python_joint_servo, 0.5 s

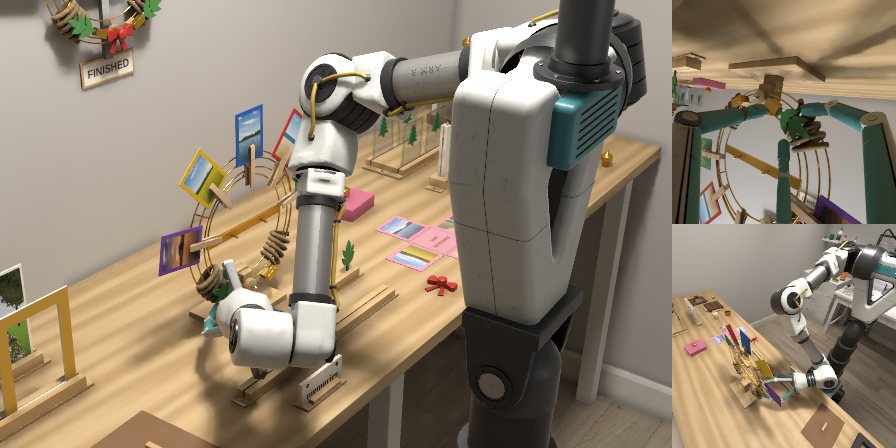R joints 76 4 -145 100 37 -111 99, 554 -149 84, 69 -65 -32, 72 61 34, 47, tips 0 -29 199, 26 15 199, -26 15 199. Torso joints 436. Base. Camera -356 941 938, 49 -75 -46, -83 -56 2
arm.servo_j([1.327, 0.071, -2.531, 1.741, 0.646, -1.939, 1.721])
arm.gripper.move(0.047)
arm.move_thumb(0.000, -0.029, 0.199)
arm.move_index(0.026, 0.015, 0.199)
arm.move_middle(-0.026, 0.015, 0.199)
torso.move(0.436)
base.move(0.000, 0.000, 0.000)

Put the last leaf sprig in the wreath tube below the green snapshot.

arm.servo_j([1.379, 0.262, -2.564, 2.026, 0.503, -1.931, 1.906])
torso.move(0.437)
